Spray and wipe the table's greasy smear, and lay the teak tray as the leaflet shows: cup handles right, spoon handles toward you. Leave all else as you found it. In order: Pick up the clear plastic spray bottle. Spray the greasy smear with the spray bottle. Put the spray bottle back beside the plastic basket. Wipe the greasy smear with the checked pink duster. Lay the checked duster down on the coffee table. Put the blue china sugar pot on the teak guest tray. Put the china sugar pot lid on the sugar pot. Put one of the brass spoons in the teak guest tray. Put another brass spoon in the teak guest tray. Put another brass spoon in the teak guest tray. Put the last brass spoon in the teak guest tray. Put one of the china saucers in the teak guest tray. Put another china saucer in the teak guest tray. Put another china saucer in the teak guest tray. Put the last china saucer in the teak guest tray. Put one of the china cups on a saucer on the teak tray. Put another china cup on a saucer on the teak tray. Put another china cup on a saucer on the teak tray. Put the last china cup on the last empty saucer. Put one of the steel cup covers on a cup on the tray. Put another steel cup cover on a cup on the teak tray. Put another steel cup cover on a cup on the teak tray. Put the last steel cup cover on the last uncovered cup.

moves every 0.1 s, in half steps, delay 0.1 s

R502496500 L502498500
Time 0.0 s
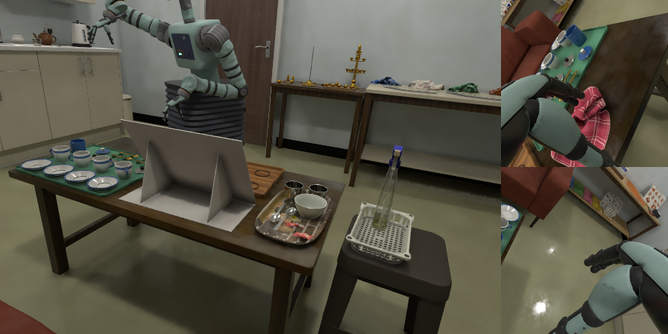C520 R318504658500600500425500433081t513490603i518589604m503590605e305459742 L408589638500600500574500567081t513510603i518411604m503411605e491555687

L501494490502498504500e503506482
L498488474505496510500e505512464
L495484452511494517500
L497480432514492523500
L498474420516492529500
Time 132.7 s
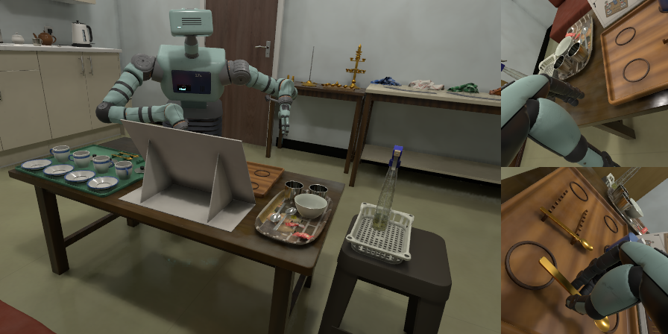C520 R448613567503600498584497447006t513527604i518546605m503546605e353575582 L543584589500600500489500599081t513511603i518411604m503411605e557555683

R600494481500490500500
R600494481500490502500
R600494481500488500500
R600494481500488500500
R598494481500490500500
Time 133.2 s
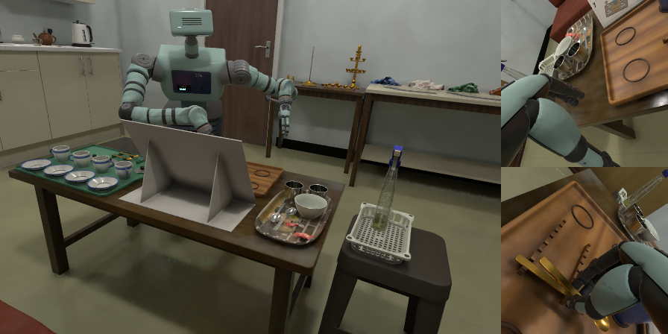C520 R475613561501600500590499456006t513527604i518546605m503546605e380572577 L543584589500600500489500599081t513511603i518411604m503411605e557555683

R593496483498490500500
R577496485498492500500
R557498488498494498500
R533506492498496498500
R514512497
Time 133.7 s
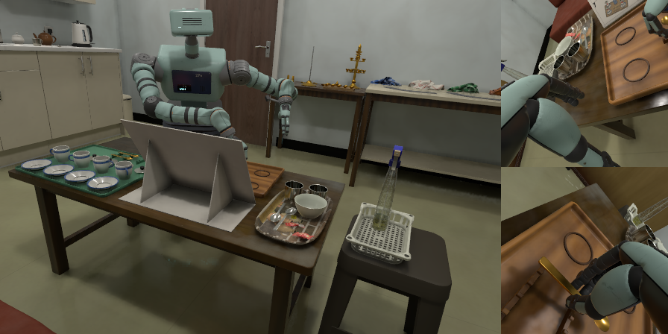C520 R498613557500600500593501464006t513527604i518546605m503546605e404564580 L543584589500600500489500599081t513511603i518411604m503411605e557555683

R504508500
hold
hold
hold
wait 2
R496494502
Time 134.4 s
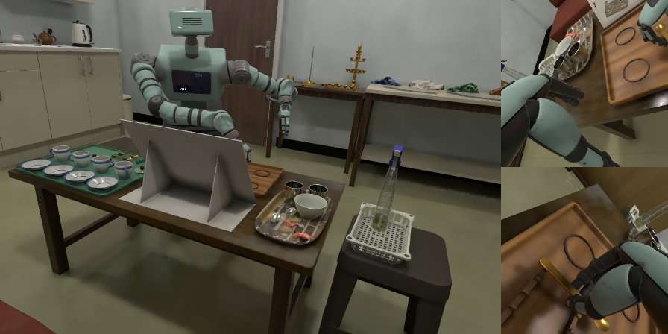C520 R500616556500600500593500464006t513527604i518546605m503546605e407564581 L543584589500600500489500599081t513511603i518411604m503411605e557555683

hold
hold
hold
R500498504496502502500
R500502504490502503500
R500502504488502505500e508494503
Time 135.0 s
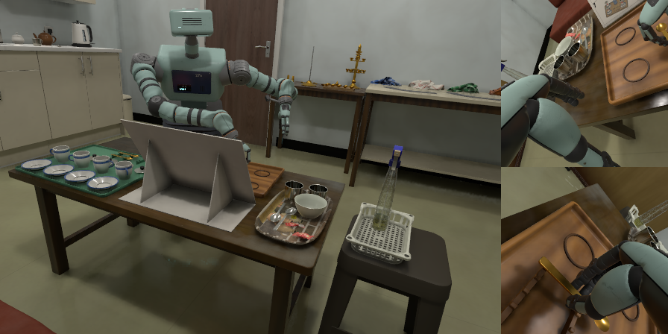C520 R500616556499600499593500464006t513527604i518546605m503546605e407564581 L543584589500600500489500599081t513511603i518411604m503411605e557555683

R500504506488504505500
R498506504
R498510502
R498506502
hold
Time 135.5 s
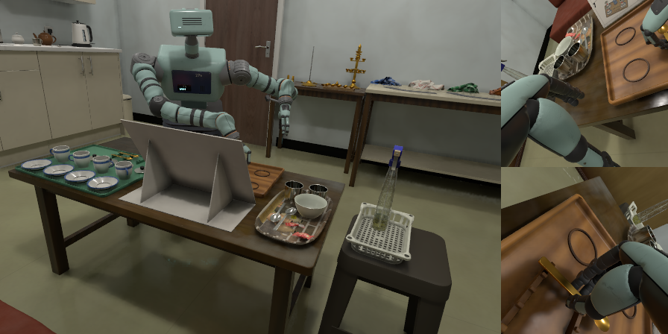C520 R500619556496600491592500462006t513527604i518546605m503546605e408565582 L543584589500600500489500599081t513511603i518411604m503411605e557555683

hold
Rt501503500i500499500
Rt500501500
Rt500499500i500501500m500501500
Rt500499500m500502500
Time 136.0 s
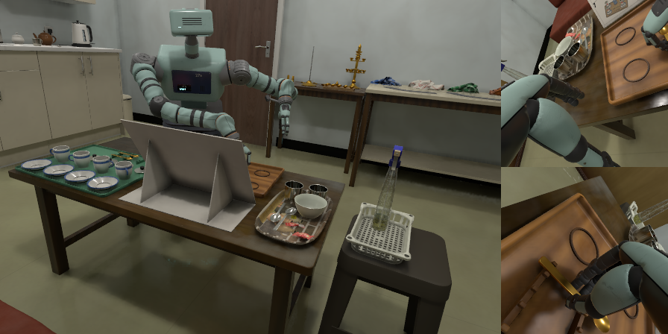C520 R500619556496600491592500462007t513527605i518546606m503546605e408565582 L543584589500600500489500599081t513511603i518411604m503411605e557555683

Rt500498500i500502500m500503500
Rt500497500i500503500m500503500
Rt500494500i500507500m500507500
Rt500496500i500508500m500507500
Rt500499500
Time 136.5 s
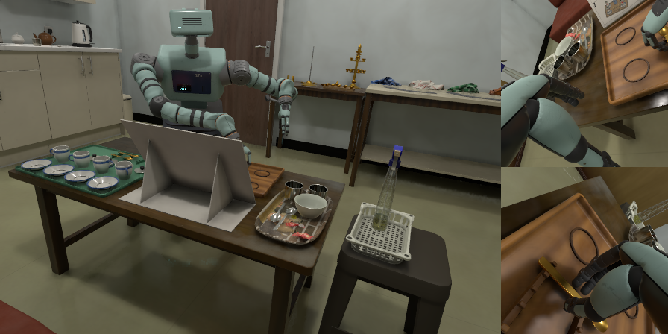C520 R500619556496600491592500462017t512522605i518551606m503552605e408565582 L543584589500600500489500599081t513511603i518411604m503411605e557555683

hold
hold
hold
R498492502
R498476502
R496458502
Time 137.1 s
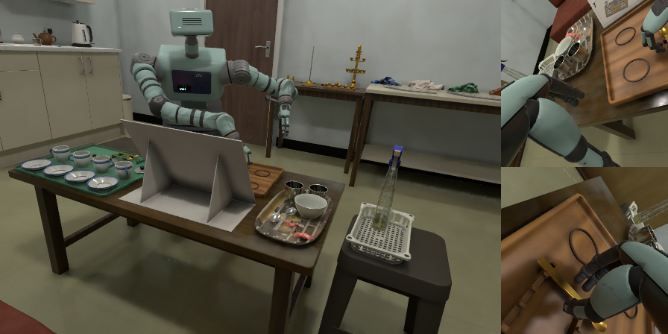C520 R500618557496600491592500462022t513522605i518556606m503556605e408565582 L543584589500600500489500599081t513511603i518411604m503411605e557555683

R484450503500496500500
R470452506500490500500
R445468510502482498500
R421486514502474500500
R405494517502468500500e402506471
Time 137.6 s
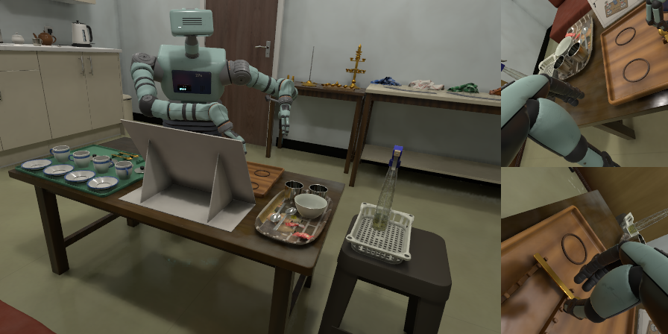C520 R491608558498600491596499471021t512522605i518556606m503556605e399563577 L543584589500600500489500599081t513511603i518411604m503411605e557555683

R394498521504464500500
R390498520504462500500
R392498518504464500500
R390498520504464502500
R390500520506462502500
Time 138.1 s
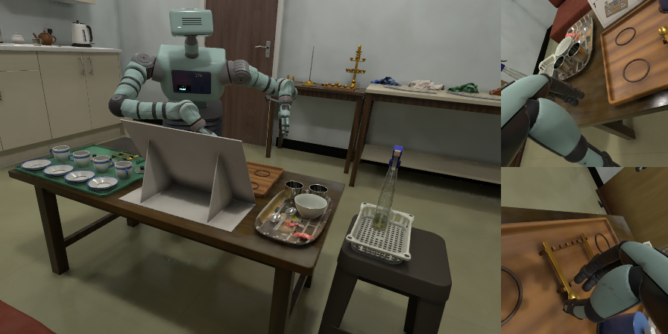C520 R463608563501600492600499504021t512522605i518556606m503556605e370564572 L543584589500600500489500599081t513511603i518411604m503411605e557555683

R390500518506462502500
R390498518504464502500
R392498520504464502500
R392498520504462502500
R390500518504462502500
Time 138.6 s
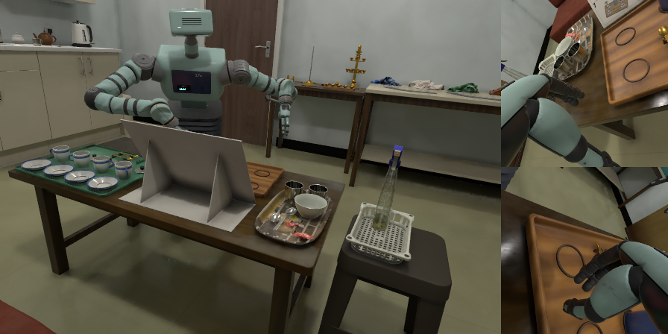C520 R434608569503600494593500538021t512522605i518556606m503556605e344559576 L543584589500600500489500599081t513511603i518411604m503411605e556555684

R390500518504464502500
R392498520504464502500
R392498518504462504500
R392500518504462504500
R392500520504464502500
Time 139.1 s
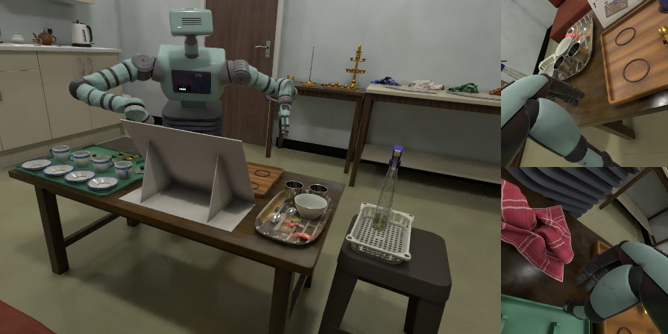C520 R405608574502600497574500567021t512522605i518556606m503556605e324552585 L543584589500600500489500599081t513511603i518411604m503411605e556555684

R392498520504464502500
R392498518502464504500
R403498517502466504500
R415498516502470504500
R437500512502478502500
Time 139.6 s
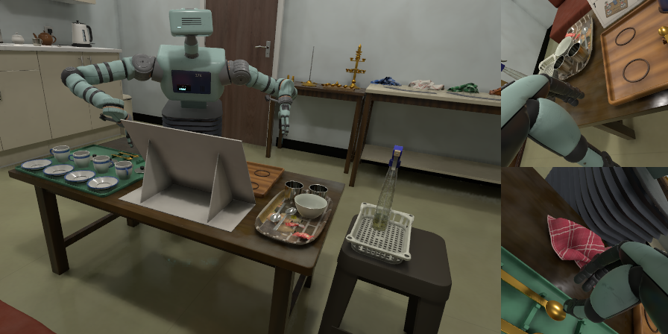C520 R377608579501600499548500587021t512522605i518556606m503556605e312542595 L543584589500600500489500599081t513511603i518411604m503411605e557555683

R459498507502486502500
R478498504
hold
hold
hold
hold
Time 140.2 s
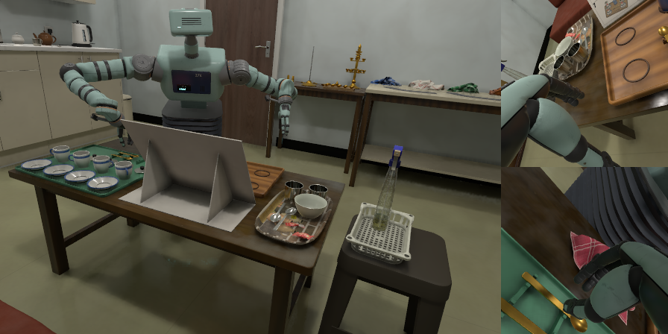C520 R369608580500600500541500591021t512522605i518556606m503556605e309538599 L543584589500600500489500599081t513511603i518411604m503411605e557555683

R500498502
hold
R502498502
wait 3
R500516500504500498500i500501500m500501500
R500536500506500496500
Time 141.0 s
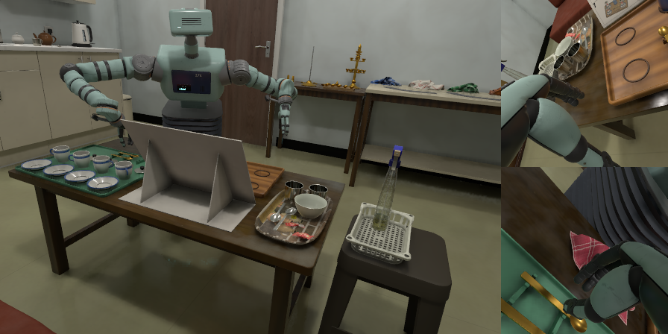C520 R370609580500600500541499591022t512522605i518556606m503556605e309539599 L543584589500600500489500599081t513511603i518411604m503411605e557555683

R500542500506500496500
R500540502
R500532502
R498520500
R498508502500500500500
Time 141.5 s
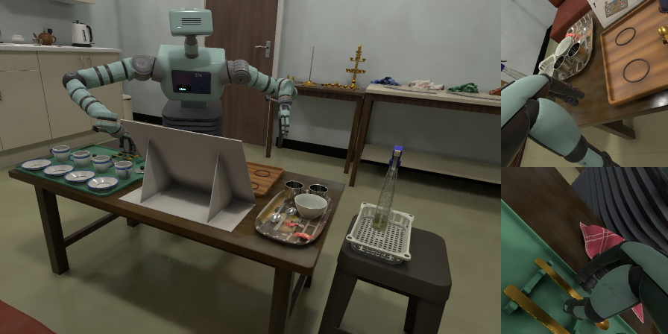C520 R370619580502600505541495591022t512522605i518557606m503557605e311546598 L543584589500600500489500599081t513511603i518411604m503411605e557555683

hold
hold
Rt500504500i500496500m500497500
Rt500507500i500494500m500495500
Ri500493500m500495500
Rt500506500i500493500m500494500
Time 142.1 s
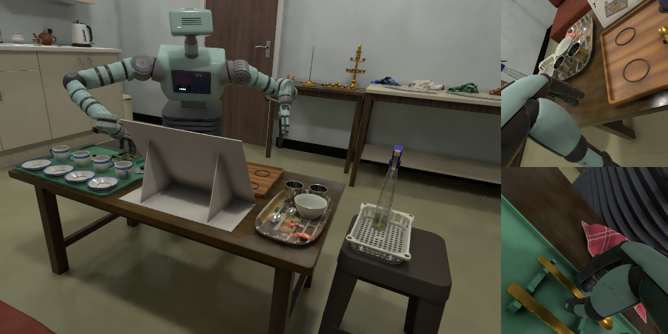C520 R370620580502600505541495591017t513525605i518554606m503555605e311547598 L543584589500600500489500599081t513511603i518411604m503411605e557555683

Rt500506500i500493500m500494500
Rt500506500i500493500m500494500
Rt500501499i500498499m501494499
Rt501505498i499495498m501499499
hold
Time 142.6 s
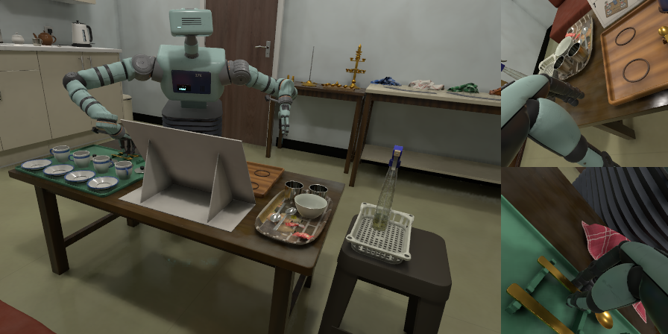C520 R370620580502600505541495591006t512529606i518547607m503548606e311547598 L543584589500600500489500599081t513511603i518411604m503411605e557555683

Ri500498498
hold
hold
R500486500
R500472500
R502454502
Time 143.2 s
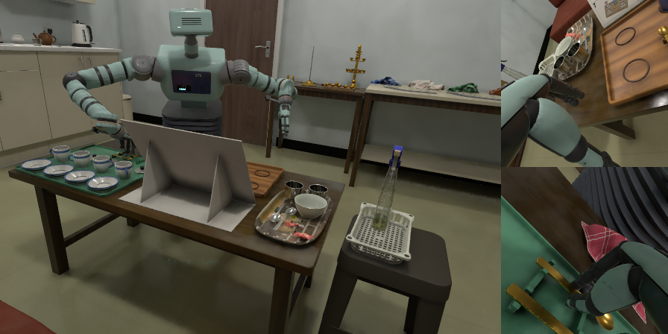C520 R370619580502600505541495591006t513528605i518545606m504548605e311547598 L543584589500600500489500599081t513511603i518411604m503411605e557555683

R508442501500502500500
R524446498500508500500
R545456493500516500500
R569474489500526500500
R589490486500532500500
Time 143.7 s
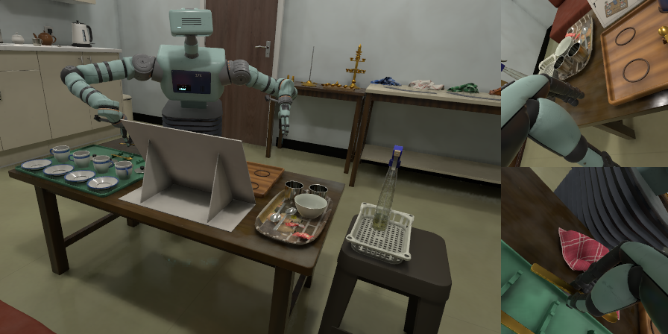C520 R375607579502600504547495588005t512529605i518545606m504548605e311541596 L543584590500600500489500599081t513511603i518411604m503411605e557555683

R599496485500534500500
R601496485498536500500e545532461
R603496485498538500500e547528463
R605496485498538498500i500500499m500498499
R603498485498538498500
